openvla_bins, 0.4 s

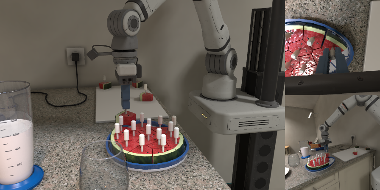R -49 25 731, 0 96 27, -19 -27 94, 11. Camera 323, -1 -96 -28

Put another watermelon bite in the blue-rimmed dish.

129 146 131 128 128 128 19
